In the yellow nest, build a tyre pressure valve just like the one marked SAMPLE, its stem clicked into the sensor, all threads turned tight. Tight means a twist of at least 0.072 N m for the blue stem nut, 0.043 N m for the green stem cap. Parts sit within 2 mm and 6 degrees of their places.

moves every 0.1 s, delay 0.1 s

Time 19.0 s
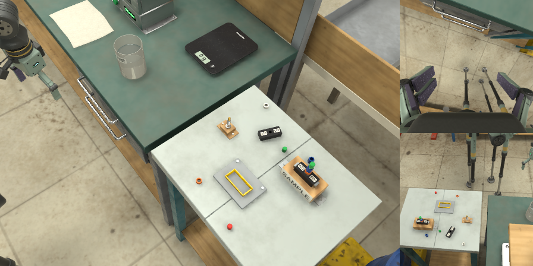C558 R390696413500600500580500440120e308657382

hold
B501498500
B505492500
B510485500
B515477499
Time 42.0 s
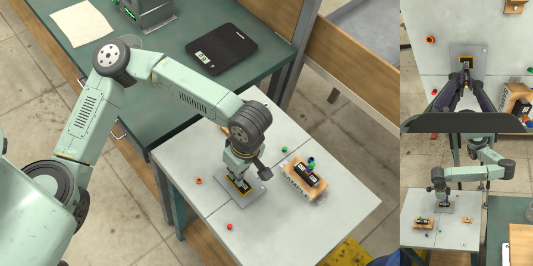C558 R526706348501600500580499560008e453658400

R500499500
R500496500
R500495500
hold
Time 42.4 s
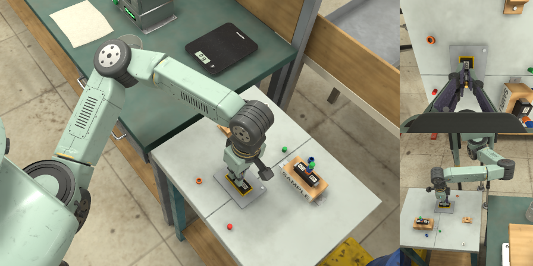C558 R526706348500600500580500560008e453658399

hold
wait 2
R500501500
R500503500
hold
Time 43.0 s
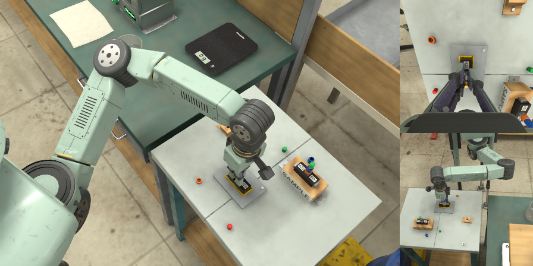C558 R526705348500600500580500560008e453657399

R500501500500500500518
R500499500
R500498500
hold
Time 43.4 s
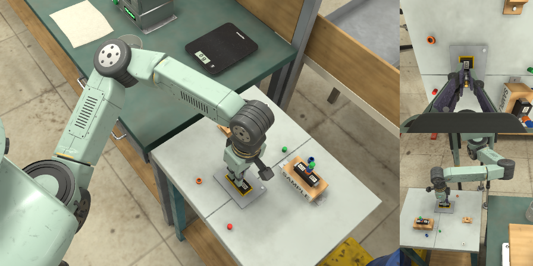C558 R526706348500600500580500560013e453658399

hold
hold
hold
hold
R500490500500500500504
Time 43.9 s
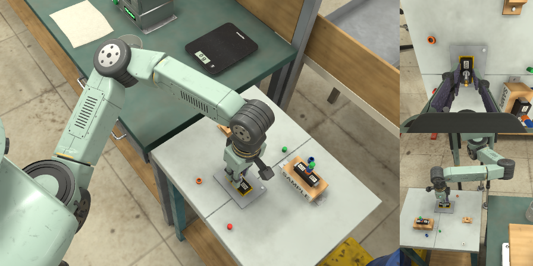C558 R526705348500600500580500560026e453657399

R500480500
R500472500
R498470500
R488475500
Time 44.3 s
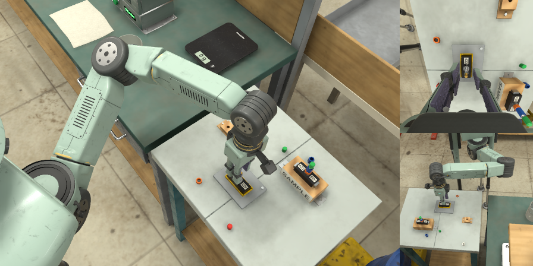C558 R526697348500600500580500560030e453654398

R476484501
R465496502
R458505502
R458516501
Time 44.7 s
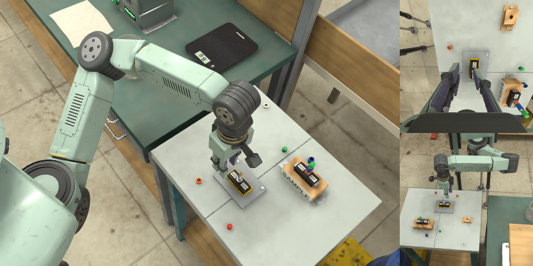C558 R515691349500600500580499560030e446651399

R463524501
R475528501
R485528500
R493521500
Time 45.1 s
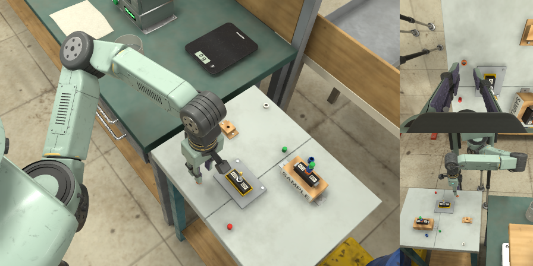C558 R502701349500600500580499560030e433656405

R498513500
R499506500
hold
hold
